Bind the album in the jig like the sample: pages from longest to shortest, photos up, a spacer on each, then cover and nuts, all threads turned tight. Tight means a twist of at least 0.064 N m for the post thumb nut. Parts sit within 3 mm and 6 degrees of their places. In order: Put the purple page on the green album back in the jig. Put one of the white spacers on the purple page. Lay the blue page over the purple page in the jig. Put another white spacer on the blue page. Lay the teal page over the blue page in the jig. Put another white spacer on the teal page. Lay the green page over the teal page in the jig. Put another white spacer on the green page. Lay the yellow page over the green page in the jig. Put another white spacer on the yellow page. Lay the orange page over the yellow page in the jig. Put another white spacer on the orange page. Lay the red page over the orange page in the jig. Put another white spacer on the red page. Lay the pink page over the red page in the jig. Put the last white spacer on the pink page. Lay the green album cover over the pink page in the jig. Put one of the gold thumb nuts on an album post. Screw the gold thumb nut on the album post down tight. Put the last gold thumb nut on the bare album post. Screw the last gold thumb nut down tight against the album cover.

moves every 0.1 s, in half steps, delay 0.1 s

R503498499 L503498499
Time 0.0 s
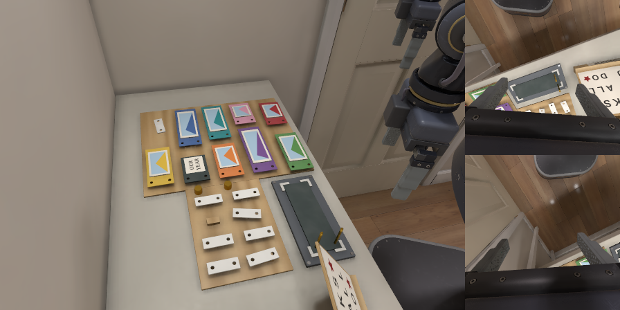C545 R605587427500600500479500402110e682517438 L569590337500600500479500402110e635519296

B501499503
B504498511
R500500500 B508497523
B513495535
B517493546
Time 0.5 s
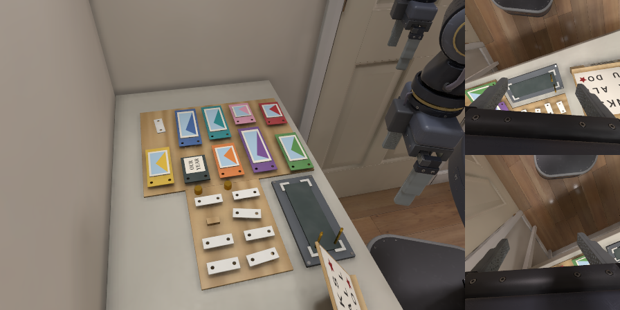C545 R600587424500600500483500401110e678517438 L568590333500600500483500401110e636519296

B521491556
B523491563
B526490572
L501500498 B528490576
B530489581
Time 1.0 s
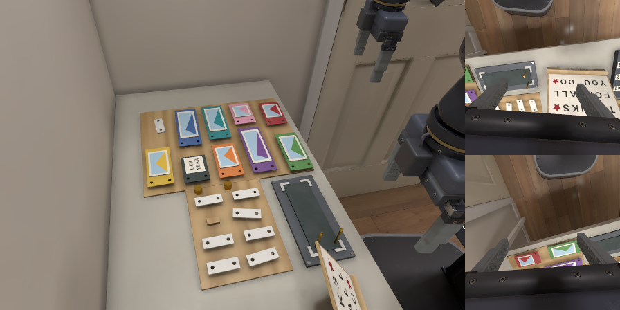C545 R577587409500600500505500400110e652517440 L566590313500600500505500400110e639519292

B531489582
B531488584
B530489582
B528489578
B527490574
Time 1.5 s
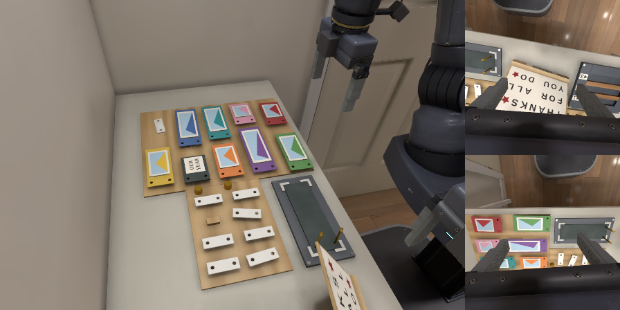C545 R552587382500600500534500406110e614517433 L569590286500600500534500406110e646519287

B525490568
B522492559
B519493552
B514494539
B510495528
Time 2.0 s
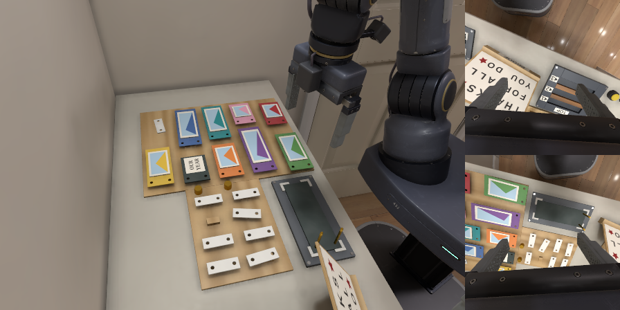C545 R539587357500600500553500415110e588517420 L577590267500600500553500415110e652519285

B506497517
hold
hold
hold
hold
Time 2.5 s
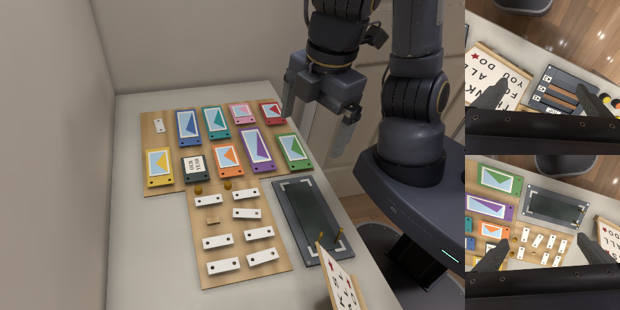C545 R537587352500600500557500418110e582517416 L579590264500600500557500418110e653519285

hold
R496510512500488500460
R492524526500472500460
R482542543500452500460
R477552554500438500500
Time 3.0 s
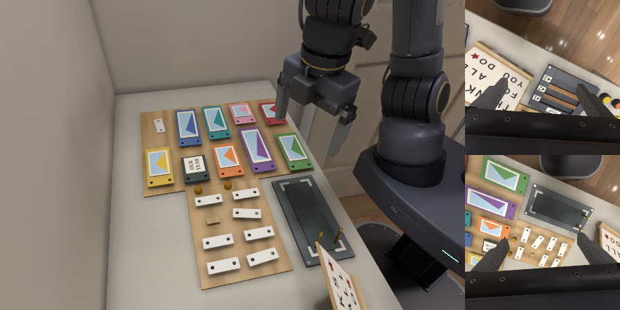C545 R536590355500600500567500426110e582517416 L579590264500600500557500418110e653519285

R474560562500430500500
R474562565499428502472
R475562563499428502500
R474562565500428500500
R474564558500428500500
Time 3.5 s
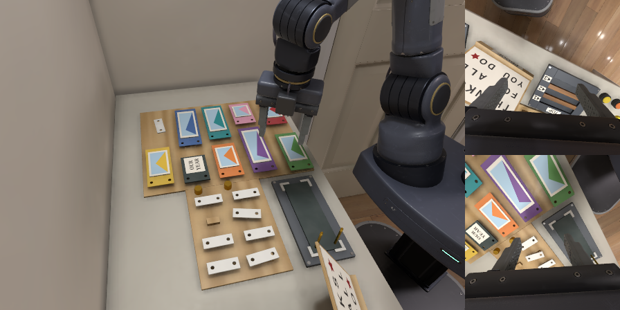C545 R529606371500600500598500479068e583517419 L579590264500600500557500418110e653519285

R478568553502430501500
R483572542502448501500
R487574532500470500500
R493562517499488502500
R499546509
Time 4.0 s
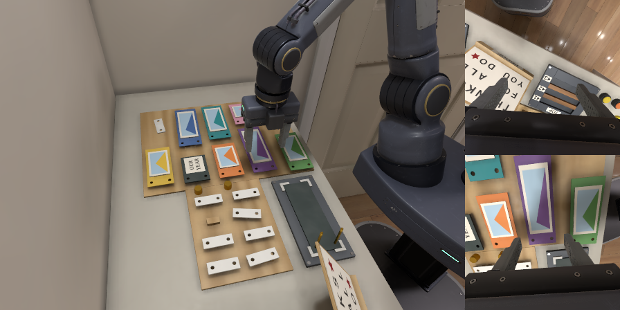C545 R524624382501600500597499522068e577519418 L579590264500600500557500418110e653519285

R502522501
R503508499
hold
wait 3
R502496501
hold
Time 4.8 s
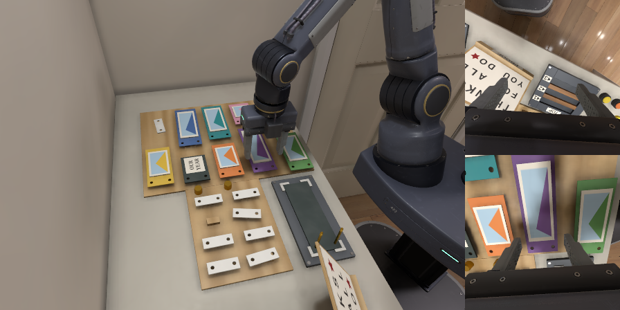C545 R524629382500600500597500523068e574520416 L579590264500600500557500418110e653519285

hold
hold
R500508500
R498520499
R498524499
R500522500
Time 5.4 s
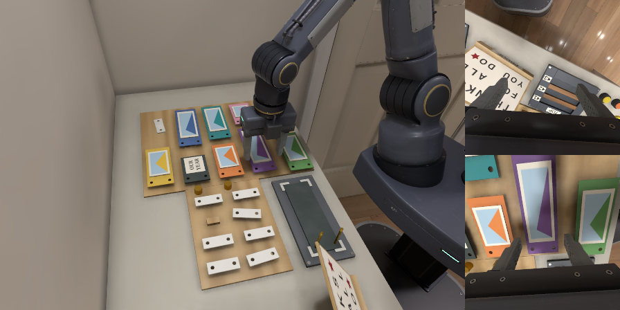C545 R523630382500600500597500523068e572520416 L579590264500600500557500418110e653519285

R502514501
R502508501
hold
hold
R503498499500500500486
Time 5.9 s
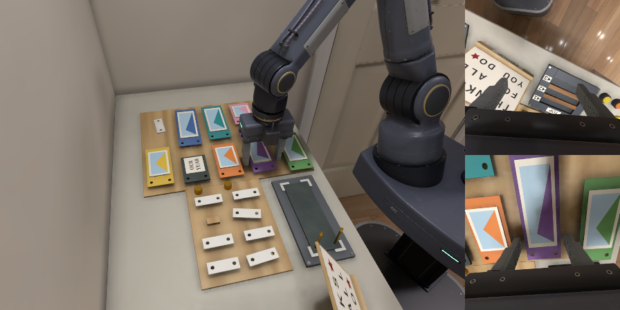C545 R523634382500600500597500523068e570521415 L579590264500600500557500418110e653519285

hold
hold
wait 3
R502496501
R502482501500500500495
R504464498
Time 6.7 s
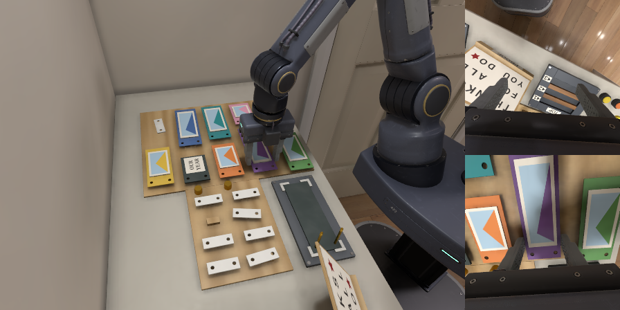C545 R523634382500600500597500523057e570521415 L579590264500600500557500418110e653519285

R510444485
R519432469
R532444444
R544464423
R553482410
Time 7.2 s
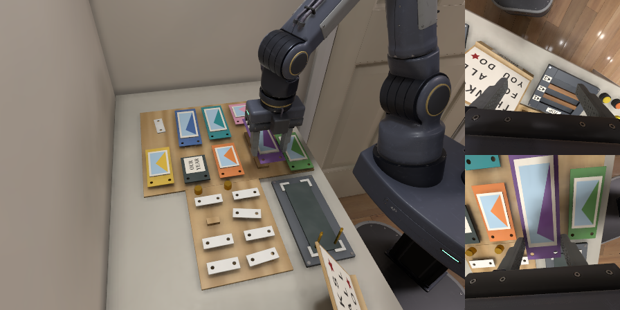C545 R527621376500600500597500523057e577519417 L579590265500600500557500418110e653519285

R555490407
R555492407
R555492407
R554494408
R551496416
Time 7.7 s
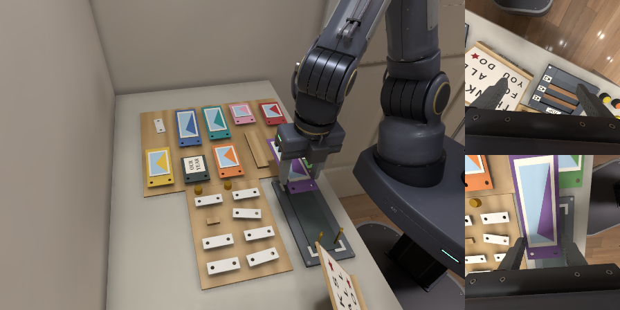C545 R540618352500600500597500523057e574519410 L579590264500600500557500418110e653519285

R538506439
R521516466
R508514489
hold
hold
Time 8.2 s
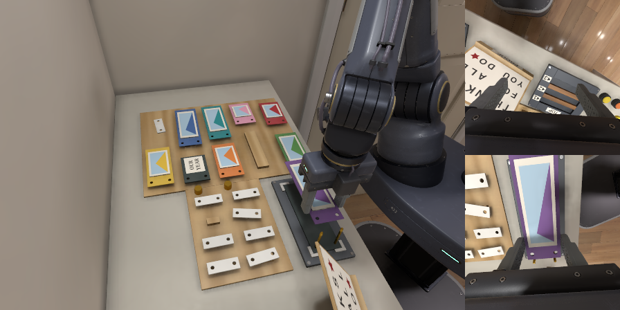C545 R548620339500600500597500523057e570520401 L579590264500600500557500418110e653519285

hold
hold
hold
R501500503
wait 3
R501500498
R502500494
R504498491
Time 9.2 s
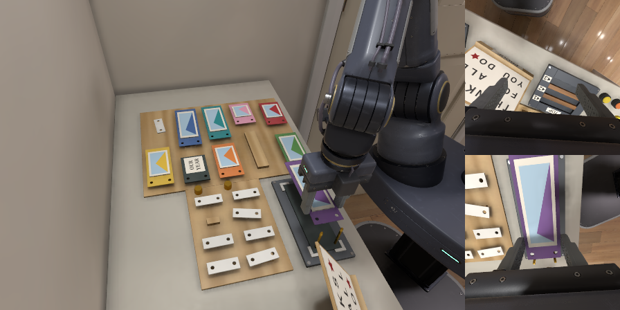C545 R548621339500600500597500523057e570520401 L579590264500600500557500418110e653519285

R505498489
R505498489
R504498488
R504498488
R505500489
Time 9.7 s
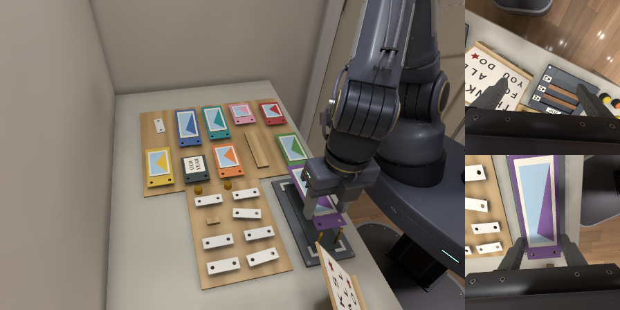C545 R548620336500600500597500523057e569520399 L579590264500600500557500418110e653519285

R504500491
R502498490
R502498490
hold
R503502499
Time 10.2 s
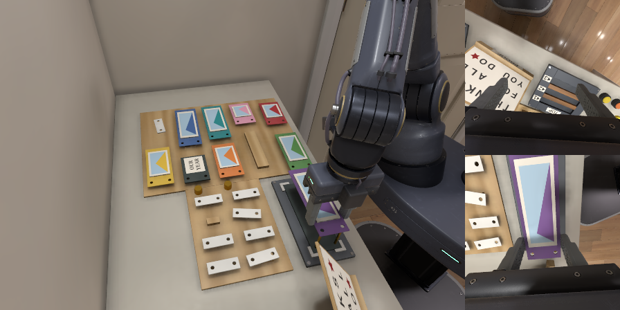C545 R549620333500600500597500523057e569521397 L579590264500600500557500418110e653519285

R502506501
R502510501
R501512503
R501510503
R502510501
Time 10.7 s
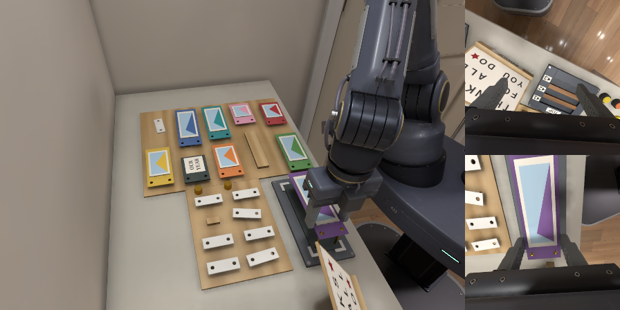C545 R549623333500600500597500523057e568521396 L579590264500600500557500418110e653519285

R502510501
R502512501
R502512501
R502510501
R502510501
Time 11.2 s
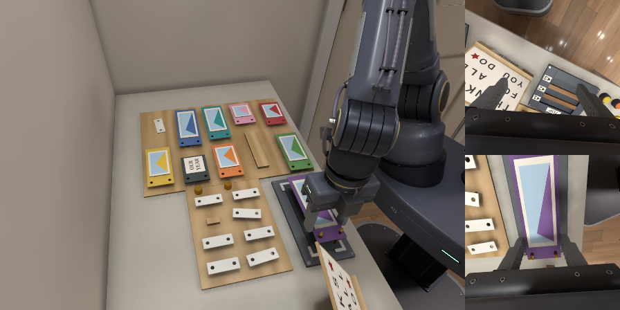C545 R549626333500600500597500523057e567522394 L579590264500600500557500418110e653519285

R501510503
R501512503
R502510501
R502510501
R502510501
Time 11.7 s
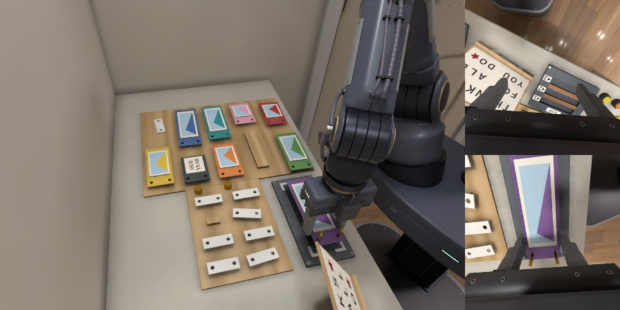C545 R549629333500600500597500523057e566523393 L579590264500600500557500418110e653519285

R502512501
R502512501
R502510501
R502510501
R502510501
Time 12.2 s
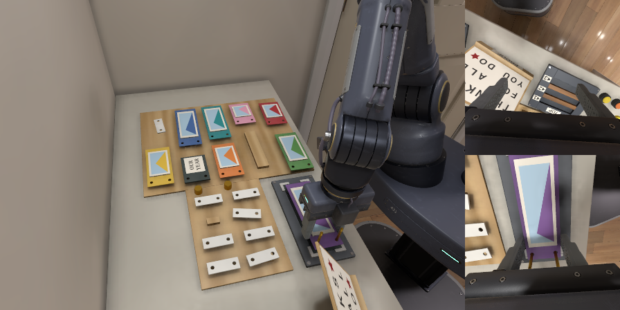C545 R549632333500600500597500523057e565523391 L579590264500600500557500418110e653519285

R502512501
hold
R499504502
hold
hold
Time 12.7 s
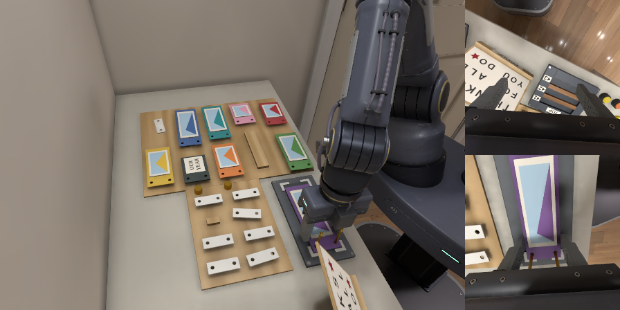C545 R549634333500600500597500523057e564524390 L579590264500600500557500418110e653519285

R502498501
R502498501500500500511
hold
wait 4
R502488501
R502470501
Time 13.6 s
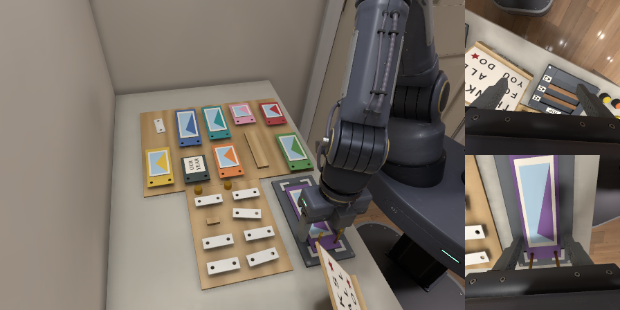C545 R549634333500600500597500523068e564524390 L579590264500600500557500418110e653519285

R490448500
R470432501
R440440499
R410468501
R392500501
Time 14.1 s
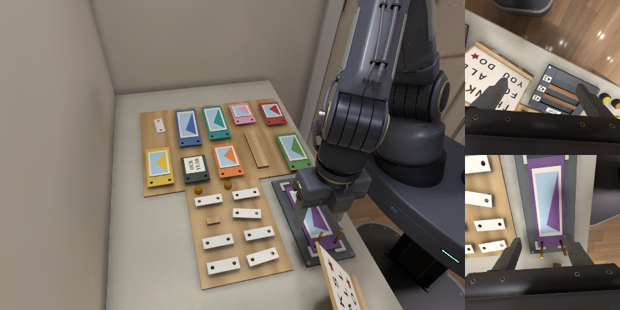C545 R543622333500600500597500523068e566522395 L579590264500600500557500418110e653519285

R391516500
R414526501
R447536502
R480532501
hold
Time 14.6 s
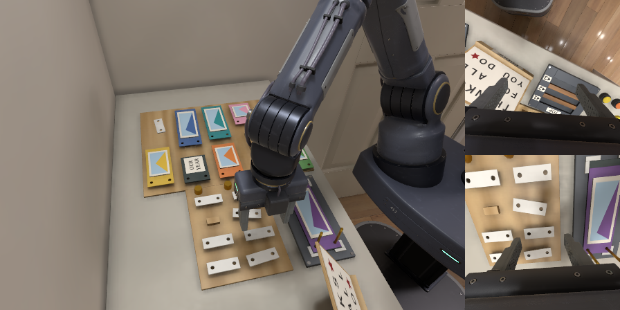C545 R520626333501600500597499523068e556529391 L579590264500600500557500418110e653519285

hold
hold
hold
R502500501
R502502501
R502510501
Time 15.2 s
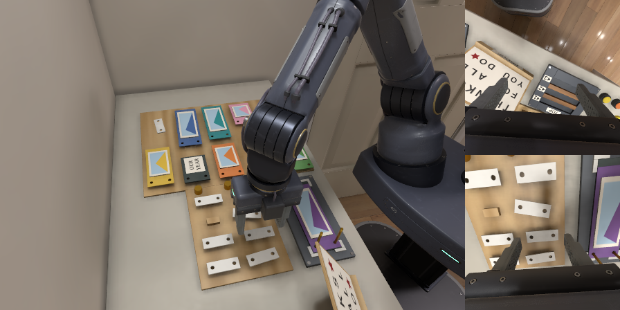C545 R519628332500600500597500523068e555530390 L579590264500600500557500418110e653519285

R501518498
R501524498
R502522501
R502514501
R502506501
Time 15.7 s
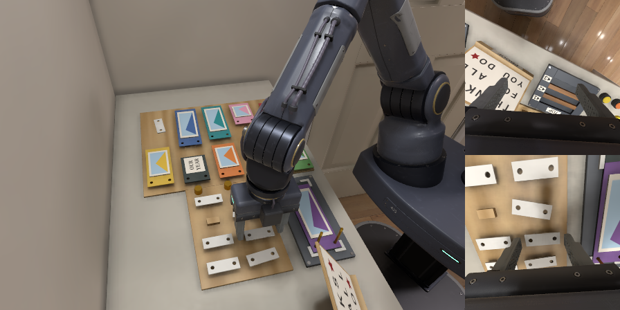C545 R519633332500600500597500523068e553532388 L579590264500600500557500418110e653519285

hold
R502500501
R502500501500498500486
hold
hold
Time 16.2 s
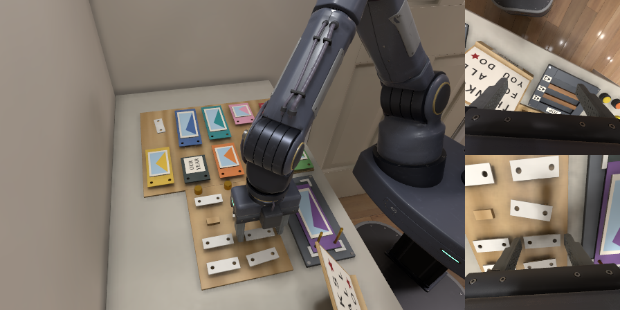C545 R519634332500600500597500524068e553532388 L579590264500600500557500418110e653519285

hold
hold
hold
R502494501
R502480501500500500495
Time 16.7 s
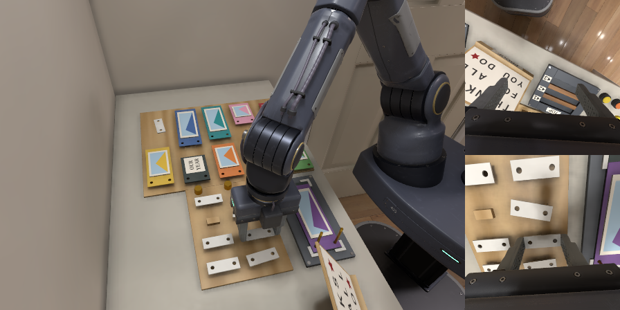C545 R519634332500600500597500524058e553532388 L579590264500600500557500418110e653519285

R506460499
R524438497
R546426493
R577442488
R599466484
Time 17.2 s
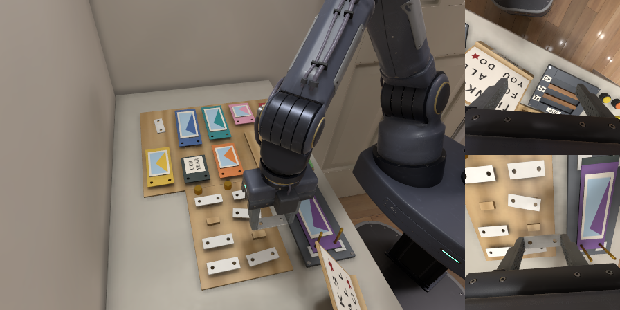C545 R525621331500600500597500524058e558527392 L579590264500600500557500418110e653519285

R611482484
R608488485
R581504488
R549516493
R521514498
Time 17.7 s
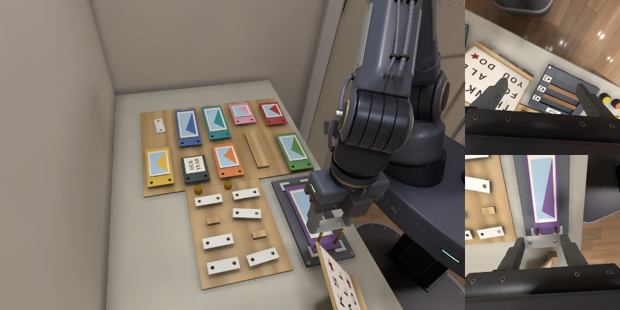C545 R549619327500600500597500524058e567522393 L579590264500600500557500418110e653519285

hold
hold
hold
R499502502
R499504502
R500508500
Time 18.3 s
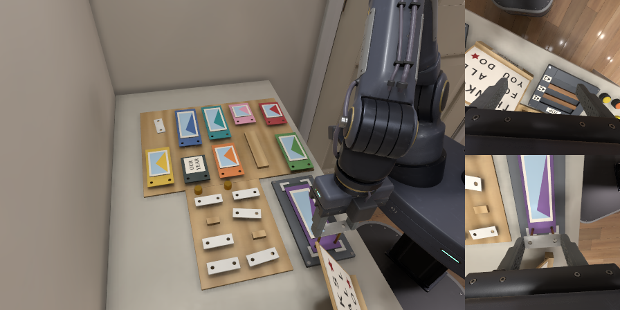C545 R550621327500600500597500524058e567522392 L579590264500600500557500418110e653519285

R502508501
R502510501
R502510501
R502512501
R502512501
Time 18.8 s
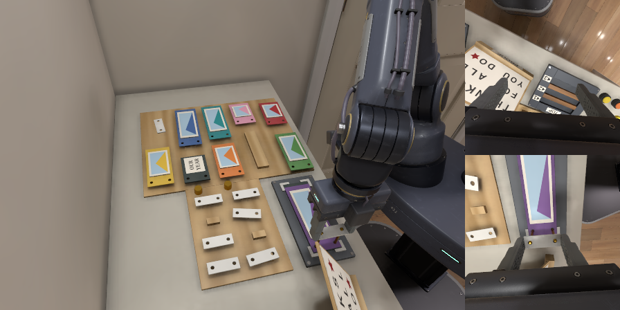C545 R550623327500600500597500524058e567522391 L579590264500600500557500418110e653519285

R501512503
R502510501
R502510501
R502510501
R501512503
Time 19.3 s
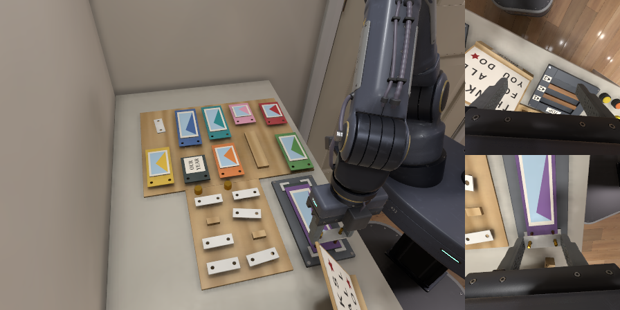C545 R550626327500600500597500524058e566523390 L579590264500600500557500418110e653519285

R502512501
R502510501
R502510501
R502510501
R502510501
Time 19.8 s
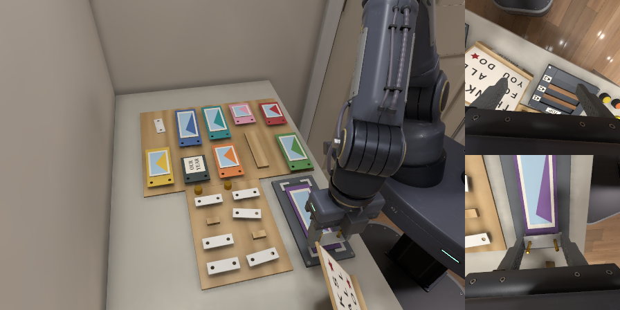C545 R550630327500600500597500524058e565524388 L579590264500600500557500418110e653519285

R502510501
R502512501
R502512501
R502512501
R499510502
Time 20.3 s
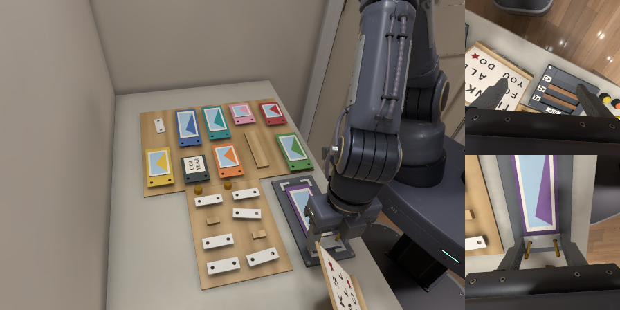C545 R551633327500600500597500524058e564525387 L579590264500600500557500418110e653519285

hold
hold
R502498501
hold
hold
R502498501500500500511
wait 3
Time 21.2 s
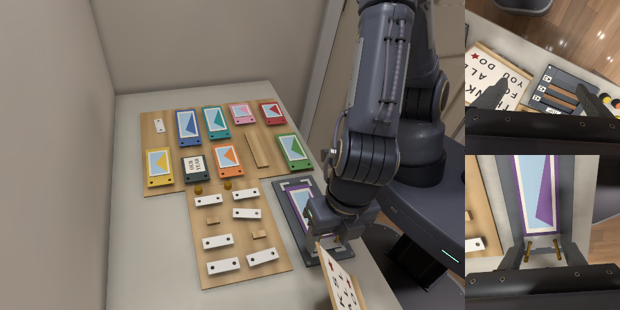C545 R550634327500600500597499524058e563525386 L579590264500600500557500418110e653519285

hold
R502490501
R502474501
R494450508
R484432520
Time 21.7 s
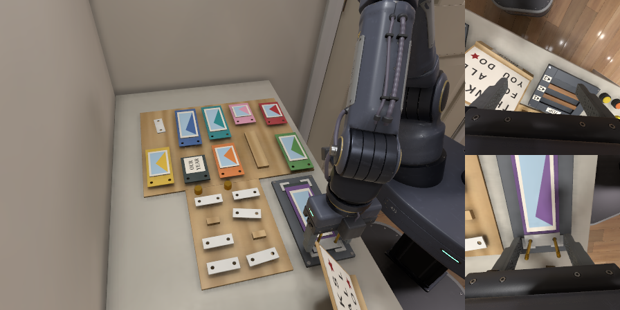C545 R550632327500600500597500524069e564524387 L579590264500600500557500418110e653519285

R464436541
R445464562
R431488574
R428500579500502500500
R427502581
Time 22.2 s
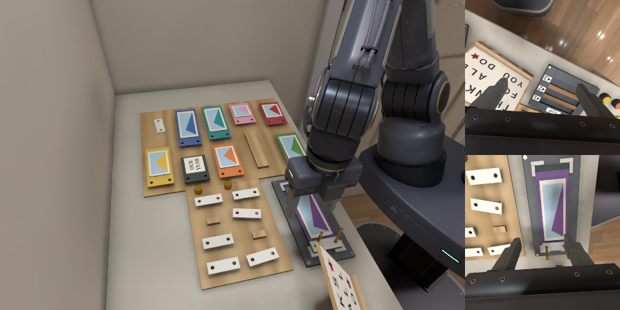C545 R540620338501600500597499524069e567521400 L579590264500600500557500418110e653519285

R427502581
R425504580
R425504580
R427504581502502501500
R428502579
